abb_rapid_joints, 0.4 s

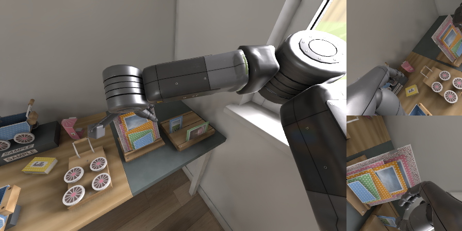R joints 129 12 -99 104 -110 90 -126, 512 -10 992, 23 -49 -84, 90 43 0, 22, tips 15 28 124, 24 65 126, 6 66 125, -10 40 66, -22 39 59. L joints 26 113 32 122 113 -87 41, 339 323 1122, 0 0 -100, -100 0 0, 96, tips 15 12 123, 21 -106 124, 4 -106 125, -13 -107 122, -28 -104 102. Torso joints 177. Base. Head -11 29. Camera 169 -14 1269, 76 -16 -63, -18 -98 3
T_ROB_R: MoveAbsJ [128.8,12.0,-99.3,103.8,-110.3,89.5,-125.5], vmax, fine, tool0;
T_ROB_R: g_MoveTo 22.1;
T_ROB_R: Set_thumb [15.3,28.3,123.9];
T_ROB_R: Set_index [23.9,65.4,125.5];
T_ROB_R: Set_middle [6.4,65.5,125.3];
T_ROB_R: Set_ring [-10.0,40.5,66.0];
T_ROB_R: Set_little [-21.6,39.5,59.1];
T_ROB_L: MoveAbsJ [26.3,112.5,31.7,121.9,112.9,-86.8,41.3], vmax, fine, tool0;
T_ROB_L: g_MoveTo 96.0;
T_ROB_L: Set_thumb [15.0,12.0,123.1];
T_ROB_L: Set_index [21.1,-105.6,124.2];
T_ROB_L: Set_middle [4.0,-106.2,125.3];
T_ROB_L: Set_ring [-12.6,-106.9,121.5];
T_ROB_L: Set_little [-28.2,-104.4,102.2];
Set_torso [176.9];
Set_base [0.0,0.0,0.0];
Set_head [-10.6,29.1];

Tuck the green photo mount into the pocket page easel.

T_ROB_R: MoveAbsJ [126.0,11.2,-113.9,118.3,-125.5,96.2,-116.5], vmax, fine, tool0;
T_ROB_R: g_MoveTo 21.9;
T_ROB_R: Set_thumb [15.3,28.5,123.9];
T_ROB_R: Set_index [24.0,66.0,125.1];
T_ROB_R: Set_middle [6.3,65.0,125.3];
T_ROB_R: Set_ring [-10.0,40.5,66.2];
T_ROB_R: Set_little [-21.3,39.4,58.4];
T_ROB_L: MoveAbsJ [26.4,112.5,31.7,121.9,112.8,-86.8,41.4], vmax, fine, tool0;
Set_base [-0.2,-0.1,0.0];
